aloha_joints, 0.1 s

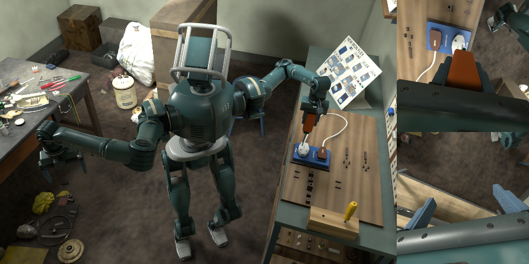R joints 113 13 70 107 64 97 54, 164 -571 345, 0 0 -100, 0 100 0, 110. L joints 98 126 -74 133 -78 109 -31, 167 468 265, 1 0 -100, -64 -77 0, 42. Torso joints 432. Base. Camera 1017 -387 1253, -68 25 -69, 35 94 0
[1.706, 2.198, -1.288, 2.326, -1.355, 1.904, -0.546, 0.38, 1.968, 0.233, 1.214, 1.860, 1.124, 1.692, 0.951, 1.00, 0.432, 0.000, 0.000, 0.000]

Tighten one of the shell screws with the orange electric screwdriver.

[1.705, 2.196, -1.289, 2.326, -1.356, 1.902, -0.543, 0.29, 1.968, 0.234, 1.215, 1.859, 1.125, 1.692, 0.951, 1.00, 0.432, 0.000, 0.000, 0.000]
